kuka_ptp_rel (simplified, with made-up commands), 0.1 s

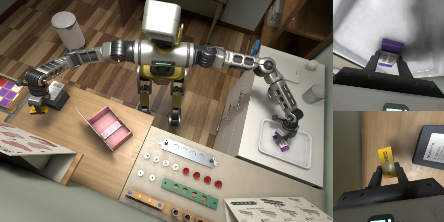R joints -19 64 52 105 -125 104 -103, 323 -604 159, 30 -29 -91, -95 -5 -30, 36. L joints 96 85 -119 56 -72 48 -10, 396 713 24, 37 17 -91, -41 91 0, 47. Torso joints 352. Base. Camera 715 -15 1057, -42 4 -91, -2 100 6

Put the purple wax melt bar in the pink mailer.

R: GRIP(33.3)
L: PTP_REL {A1 2.65, A2 1.17, A3 2.16, A4 1.36, A5 -3.81, A6 3.67, A7 1.45}
L: GRIP(43.2)
